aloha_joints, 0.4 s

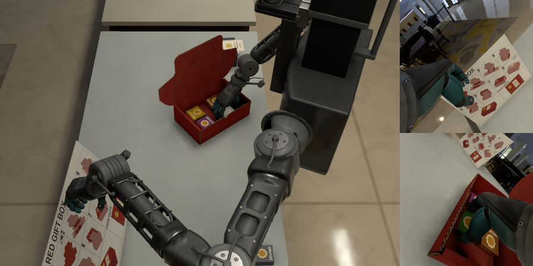R joints 22 75 -71 113 78 -20 -36, 332 -274 27, 0 0 -100, 48 88 0, 53, tips 15 11 124, 21 78 125, 4 79 125, -12 79 121. L joints 79 94 -79 120 72 -62 37, 467 443 343, -7 -1 -100, -99 -11 7, 35, tips 15 -22 124, 21 -71 125, 4 -72 125, -12 -73 122. Torso joints 449. Base. Camera -41 928 1416, 24 -59 -77, -92 -39 1
[1.372, 1.646, -1.374, 2.098, 1.250, -1.088, 0.647, 0.36, 0.015, -0.022, 0.124, 0.021, -0.071, 0.125, 0.004, -0.072, 0.125, -0.012, -0.073, 0.122, 0.378, 1.317, -1.243, 1.964, 1.356, -0.345, -0.629, 0.55, 0.015, 0.011, 0.124, 0.021, 0.078, 0.125, 0.004, 0.079, 0.125, -0.012, 0.079, 0.121, 0.449, 0.000, 0.000, 0.000]

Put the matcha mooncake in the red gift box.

[1.374, 1.645, -1.372, 2.097, 1.253, -1.091, 0.646, 0.36, 0.015, -0.022, 0.124, 0.021, -0.072, 0.125, 0.004, -0.072, 0.125, -0.012, -0.073, 0.122, 0.436, 1.314, -1.314, 1.955, 1.350, -0.326, -0.618, 0.40, 0.015, 0.026, 0.122, 0.021, 0.070, 0.124, 0.004, 0.074, 0.124, -0.013, 0.077, 0.121, 0.448, 0.000, 0.000, 0.000]
